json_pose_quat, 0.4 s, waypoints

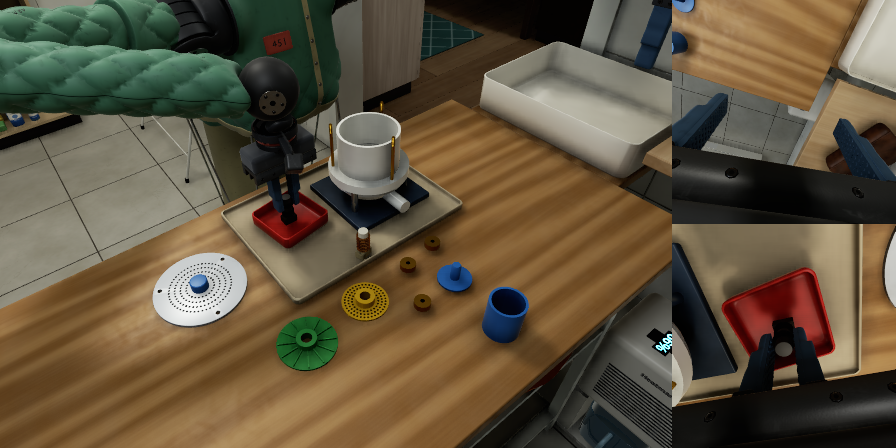R 518 -314 57, 0 0 -100, -9 -100 0, 21. L 885 55 322, 0 0 -100, 0 100 0, 110. Camera 1071 -658 604, -56 46 -69, 67 75 -5
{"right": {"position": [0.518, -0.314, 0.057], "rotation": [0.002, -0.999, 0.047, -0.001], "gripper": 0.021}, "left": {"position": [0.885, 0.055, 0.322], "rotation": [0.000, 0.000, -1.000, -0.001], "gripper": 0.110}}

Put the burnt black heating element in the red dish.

{"right": {"rotation": [0.002, -0.999, 0.048, -0.001], "gripper": 0.051}}
